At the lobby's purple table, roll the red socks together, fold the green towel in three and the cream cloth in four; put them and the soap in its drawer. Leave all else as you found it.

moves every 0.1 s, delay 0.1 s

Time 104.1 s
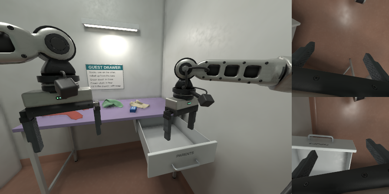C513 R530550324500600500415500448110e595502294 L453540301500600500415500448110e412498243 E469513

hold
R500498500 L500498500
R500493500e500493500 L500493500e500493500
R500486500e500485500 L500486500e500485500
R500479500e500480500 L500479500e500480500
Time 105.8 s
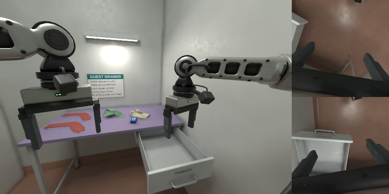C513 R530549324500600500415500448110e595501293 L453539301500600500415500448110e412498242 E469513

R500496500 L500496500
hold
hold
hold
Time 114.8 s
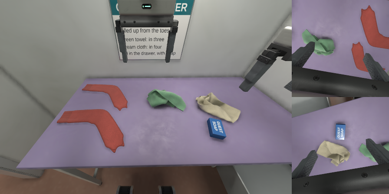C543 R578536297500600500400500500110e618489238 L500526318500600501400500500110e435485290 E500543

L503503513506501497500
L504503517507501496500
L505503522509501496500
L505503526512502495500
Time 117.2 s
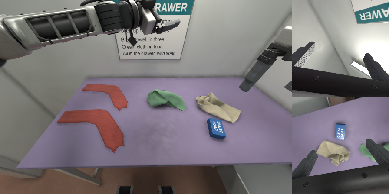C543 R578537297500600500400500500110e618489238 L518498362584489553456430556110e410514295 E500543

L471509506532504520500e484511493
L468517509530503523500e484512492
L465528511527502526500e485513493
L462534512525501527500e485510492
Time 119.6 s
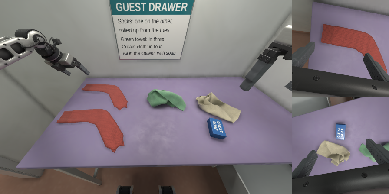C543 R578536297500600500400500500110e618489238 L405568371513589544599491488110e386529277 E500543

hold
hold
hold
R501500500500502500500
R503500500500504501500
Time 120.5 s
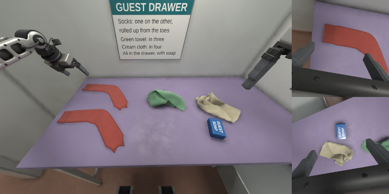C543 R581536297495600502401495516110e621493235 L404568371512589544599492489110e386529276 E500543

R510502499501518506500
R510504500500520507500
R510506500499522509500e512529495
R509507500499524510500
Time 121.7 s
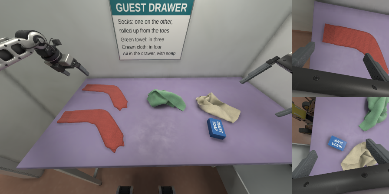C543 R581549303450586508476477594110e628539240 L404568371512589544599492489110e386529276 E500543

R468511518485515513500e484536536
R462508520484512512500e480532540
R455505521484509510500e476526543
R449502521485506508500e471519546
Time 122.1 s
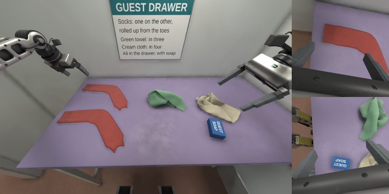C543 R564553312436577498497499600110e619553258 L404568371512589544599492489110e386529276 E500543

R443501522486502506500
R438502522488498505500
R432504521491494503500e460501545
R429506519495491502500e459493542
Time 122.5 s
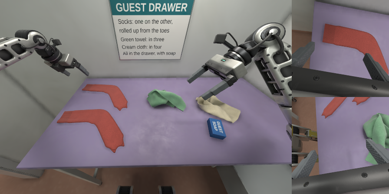C543 R537554322431571482493518598110e602556279 L404568371512589544599492489110e386529276 E500543

R429508516498489500500e458488538
R432511513500488498500e458485533
R436514510502489496500e458482529
R441516507504490495500e459480524
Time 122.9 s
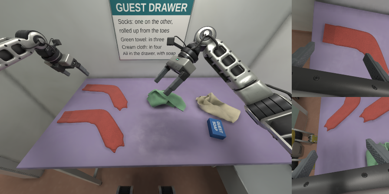C543 R510558327437572470479521595110e588551292 L404568371512589544599492489110e386529276 E500543

R447517506506491493500e460478519
R453518505508492492500e462478515
R460518505509492491500e463476512
R466517506510493490500e465477508
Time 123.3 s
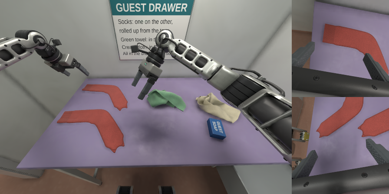C543 R485566329453583469466515593110e565539302 L404568371512589544599492489110e386529276 E500543

R472515508511494490500e466479505
R477514509511495491500e469479503
R482512510511496491500e473478501
R486509511511496491500e476482498
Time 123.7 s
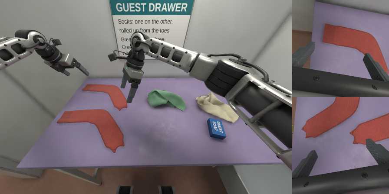C543 R474572333469593480460506592110e550529303 L404568371512589544599492489110e386529276 E500543

R489506511511497492500e478486498
R492504511510497493500e481486497
R494503510509497494500e484488497
R495501509507498496500e489491497
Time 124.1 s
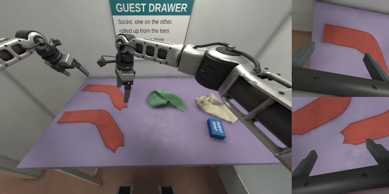C543 R470574338481598494456497590110e541523302 L404568371512589544599492489110e386529276 E500543

R497499507506499497500e492491498
R498500505504499497500
hold
R499500500501500500500
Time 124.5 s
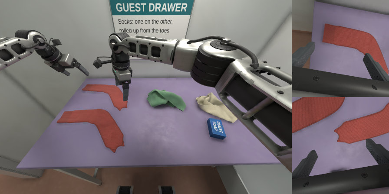C543 R469574340485599499454494589110e538521301 L404568371512589544599492489110e386529276 E500543

R500500500
hold
hold
R499510500500500500460 L496511506500500500460
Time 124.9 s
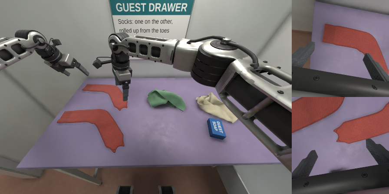C543 R469574340484599500454493589110e539521301 L404568371512589544599492489110e386529276 E500543

R497519500500500500460 L493523512500500500460
R496523501499500500460 L492528515500500500460
R497522501 L491527515500500500464
R497521501 L492526514
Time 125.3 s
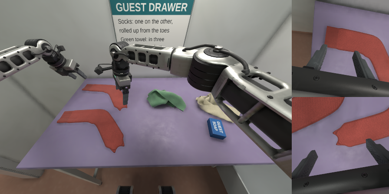C543 R468582340484599499454494589110e537525301 L401578376512589543599492489044e389532280 E500543

R497521501 L492526514
R497522501500500500460 L491527514
R497522501500500500468 L492526514
R498519501 L493523513501500501500
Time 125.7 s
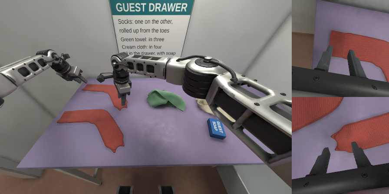C543 R467593341484599499454494589038e534531301 L397591383513589543599492489034e399537288 E500543

R498516500 L493520512
R498513500 L494516509
R499507500 L498509504
hold
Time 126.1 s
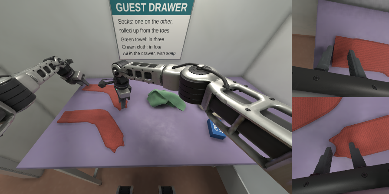C543 R466599341484599499454494589038e532534300 L395598387512589544599492488034e410540294 E500543

R500500500
hold
L499500501501500500500
R500502501 L499501501503500500500
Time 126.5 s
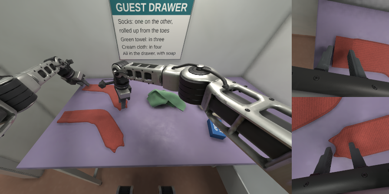C543 R466599341484599499454494589038e532534300 L395598387512589545599493488034e409540294 E500543

R500505501501500500500 L500503500505499499500
R500506500 L500504500505499499500
R501505500 L500503500503500499500
R501505500 L500504500
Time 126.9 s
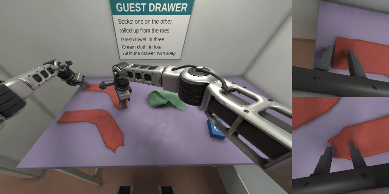C543 R466601341484599500454493589038e533535300 L395599387512586550599492489034e403542290 E500543

R500505500 L499505500501500500500
R500505500 L500506500
R500505500 L500505500
R500508500 L500506501
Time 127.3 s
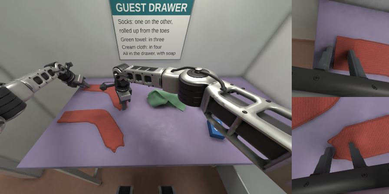C543 R466602341484599500454493589038e532536300 L395601387512585551599492489034e403543290 E500543

R500500500 L500499500
hold
hold
hold
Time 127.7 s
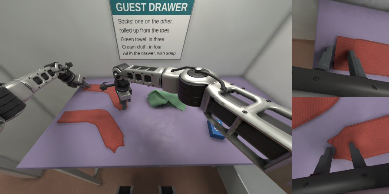C543 R466602341485599500454493589038e532536300 L395601387512585551599492488034e403543289 E500543

hold
hold
R500502500 L500502500
R499503500500500500462 L501504500500500500466
hold
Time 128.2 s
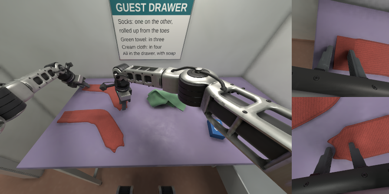C543 R466602341484599500454493589038e532536300 L395601387512585551599492489034e403543290 E500543

hold
R500503500
hold
hold
R499489497 L500489496
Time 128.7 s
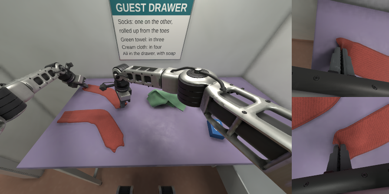C543 R466602341484599500454492589003e532536300 L395601387513585551599492488003e403544290 E500543

R497475495 L502475491
R497468493 L504468487
R499469491 L506469484
R503471489501499500500 L506472481497500499500
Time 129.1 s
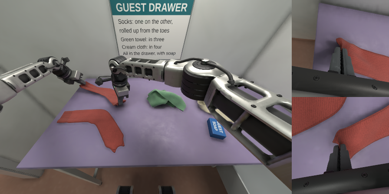C543 R465590338485599500454493589003e535529301 L397589382512585551599493489003e392538282 E500543

R506473485502498500500 L507473477495499498500
R510475481503497500500 L510475473494498497500
R513477478503496500500 L511478469492498497500
R515479477504496501500 L511479466491498497500
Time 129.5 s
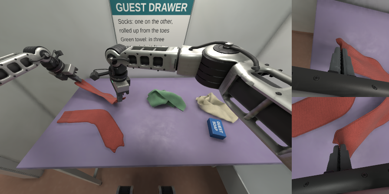C543 R469579330484599505451488586003e545521303 L401578370514589543599488492003e385533274 E500543

R515479476504496501500 L511480465491498496500
R514480476504495500500 L511482465491498496500
R513484476504495500500 L510484466491498496500
R511491477504496500500 L506491469490498496500
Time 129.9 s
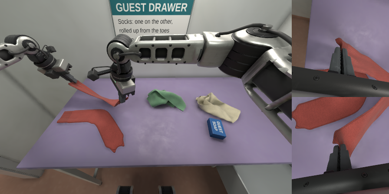C543 R475570319482598511445481581003e556514302 L405570354517593532598483497003e380530267 E500543

R507498478503497499500 L503499472489498497500
R502508479502499498500 L498508476488499498500
R498516479502500497500 L495515479487500499500
R495522480502500497500 L492522481487500499500
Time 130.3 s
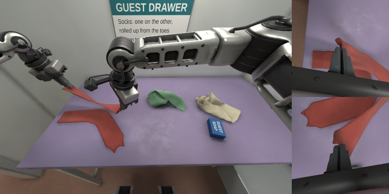C543 R477573310485598514443479579003e557513302 L405573343520597516598480502003e378530265 E500543

R493524481502499498500 L491525483488500499500
R494524483501499498500 L491524484490500499500
R494522483 L491522484494500500500
R494520484 L491520485
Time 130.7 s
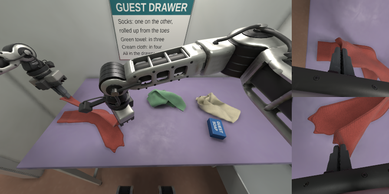C543 R474583302487598516442480579003e551516303 L401583336521598502598479505003e378532264 E500543

R495519485501500500500 L492519486499500500500
R495518485 L492518487
R495518486500500500500 L492518487
R494518486 L493518487
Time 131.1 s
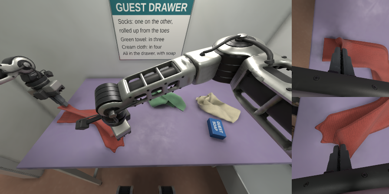C543 R472592295488598517442479579003e546520303 L397592330521598501598479506003e375534258 E500543

R495518486 L493518487
R495517486 L492518487
R495516487500500500517 L493516488500500500517
R497510492 L496510493
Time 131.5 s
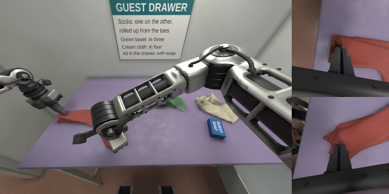C543 R469599289488598517442479579015e541525302 L394599324521598501598479505009e374535253 E500543

hold
R500500500 L500500500
R501497499 L500497500500500500524
R507482495e506484500 L498482500
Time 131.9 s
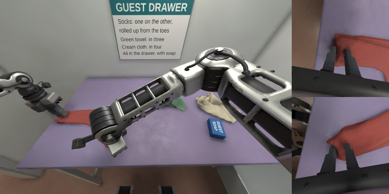C543 R469600288488598517442479579020e541525302 L394600323521598501598479505044e373534252 E500543

R514466491e515476501 L500467500501502501500
R522466494e523479501 L517469500501507504500
R528474500 L536478502500511506500
R530477503 L545482503500513507500
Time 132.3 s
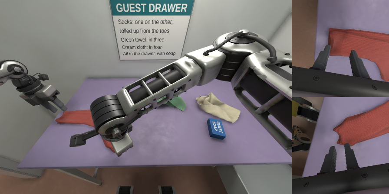C543 R478587286487598517442479579020e551516303 L401588324516599500599484496044e374532254 E500543

R530478502 L545482503501513506500e508494522
R529479502 L543484501501513506500
R528481503500500500540 L541485501501512506503
R527484503500501500540 L537488500501512506500
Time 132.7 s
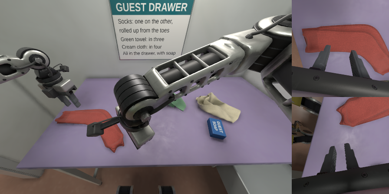C543 R491577287487598517442479579035e566510301 L420580325505600500597495476046e378530264 E500543

R526487503500502500540 L533490498501512506500
R525491503499508500528 L527492496500509504500
R524494504499514501500 L523494495500505501500
R522497504500517502500 L518497494500504500500
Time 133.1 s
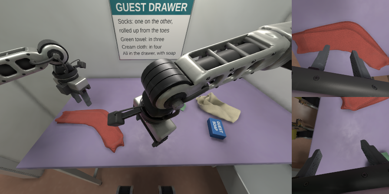C543 R503572289488598518452479585088e578508297 L433576323499600500593501463047e383529272 E500543

R521499503500518503500 L515499493500504500500
R521502504499518503500e521498490 L512501492501504500500
R520504504499518502500e520501492 L510502491501504501500
R520504504500518502500e519502491 L508503490500504501500
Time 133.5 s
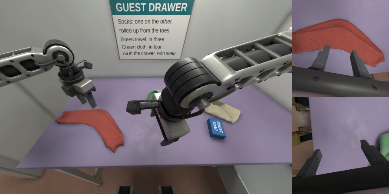C543 R512573290489597520478478595088e588509293 L439577319498600501590502458047e384529273 E500543

R520504504500517503500e520503489 L509503491500505500500
R520503504499517503500 L509502491500504500500
R520503504499517502500 L509501491500504501500
R520504504500518502500 L509502491500504501500
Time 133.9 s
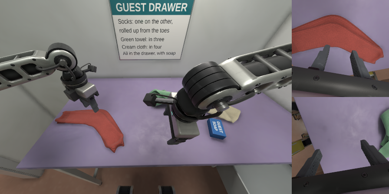C543 R521574292490597522505478597088e597511288 L443578315497600502587503451047e384530274 E500543

R520504504500518502500 L509502491501504500500
R520504504499517502500 L509502491501504500500
R520504504499517503500 L509502491500504501500
R520504504500517503500 L509502491500504501500
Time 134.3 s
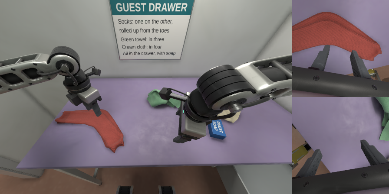C543 R530576294493597524532480592088e605514282 L447579311497600503584504446047e385530275 E500543

R520503504500517502500 L509502491501504501500
R520503504499518502500 L509502491501504500500
R520504505499518503500 L509502491500505500500
R520504505500517503500 L509501491500505501500
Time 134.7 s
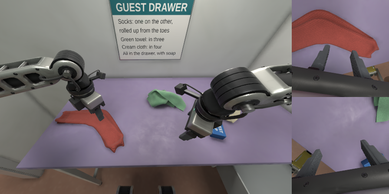C543 R538578296495597524554482582088e611516277 L450579308496600504581506442047e386530276 E500543

R520504504500517502500 L509502491500504501500
R520504503499518502500e511502484 L509502491500504501500
R520503504499518502500 L509502491500504501500
R520503504500517502500 L509502491501504500500
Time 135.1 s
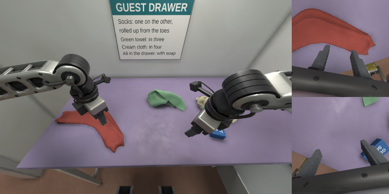C543 R548580298498597524577486562088e618519267 L455580303495600505576507436047e389531279 E500543

R520504504500517503500 L509502490501504500500
R520504504500518503500 L509502491500504501500
R520504504500518502500 L509502491500504501500
R520503504499517502500 L509502491500504500500
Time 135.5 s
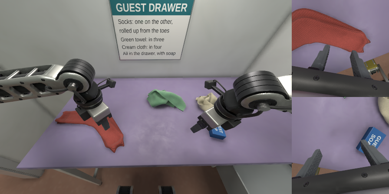C543 R557581299501597525592489539088e623522259 L459581299494600506572508431047e391532282 E500543

R520503504499517503500 L509502491501504500500
R520504504500517503500 L509502491501504501500
R520504504500517502500 L509502491500504501500
R520503504499518502500 L509502491500504501500
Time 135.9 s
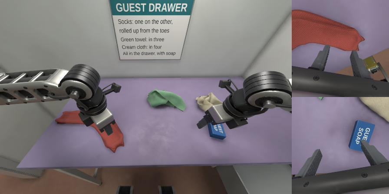C543 R566583301503597523599494513088e626524252 L463582295494600507567510427047e394532285 E500543

R519503504499518503500 L509502491500504501500
R520504504500517503500 L509502491500505500500
R520504504500517502500 L509502491501505500500
R520503504500517502500 L509501491501504501500
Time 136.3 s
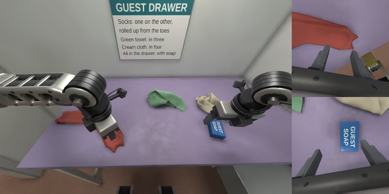C543 R575585303505598521599498486088e628526246 L467583291493599509562511422047e398533288 E500543

R519503504500516502500 L508501491500503501500
R511502503500510501500 L505501494500502500500
hold
R500500500500500500500
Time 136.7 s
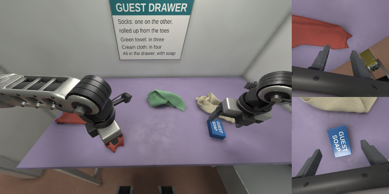C543 R580585304506598520596500471088e628527243 L469583288493599509559512420047e401533290 E500543

hold
R500502500500500500486 L500503501e501497500
R499510502500499500500 L501520502
R500519504499498500500 L501536502
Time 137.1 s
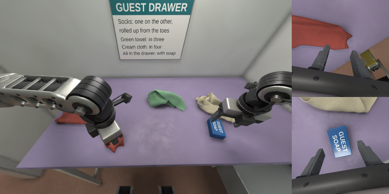C543 R580587304506598520596500471074e628527243 L469587289493599509559512420047e401534290 E500543

R500523503499498500500 L500537501
R500524502e500501505 L500530501
R500523501e500501505 L500522501
R500521500e499502504 L500516501500501500492
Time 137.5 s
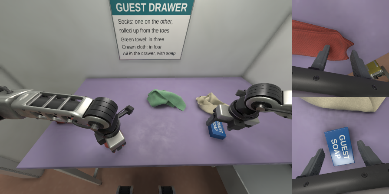C543 R580598305505598519596500473074e628528246 L469601289493599509559512420047e401542289 E500543

R500513499500499500500e499502503 L498508502502500501500
Re500500501 L496503505504500503480
L493503509506500505500
L493503510507499506490
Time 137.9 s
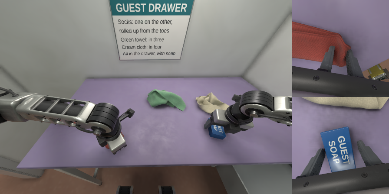C542 R580601305505598519596500474074e627528247 L469602290490599513558516420027e402542290 E500543

L493503510506499504500
R500500501500500500460 L495503507503500502491
R499500501500500500460 L496503506502500501491
R500500501500500500460
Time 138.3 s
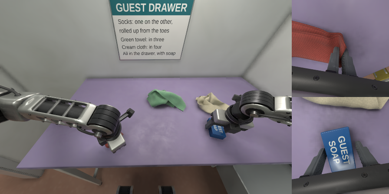C543 R580601305505598520596500474051e627528247 L467602292487598518558522421008e403542290 E500543

R500500501500500500490 L499502501500499501495
R500500501500500500490
R500500500500500500490 L499502501500500500500
hold
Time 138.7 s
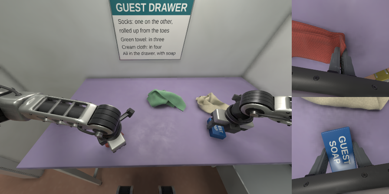C543 R580601305505598520596500474051e627528247 L467602293487597518558522422005e403542290 E500543

hold
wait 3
R502483500 L499494500494500496500
R504467499 L498485501488499491500
R504461498 L498480501486499489500
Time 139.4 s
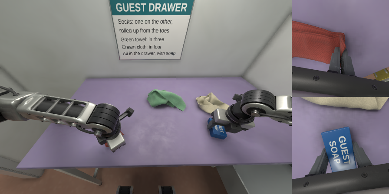C543 R580596305505598520596500474051e628527244 L466600293491599512559515420004e398540287 E500543

R506463498 L498480501486499490500
R510468497 L498482502486500490500
R515473496 L498485503487500489500
R521479494500498500500 L497488504489499491500
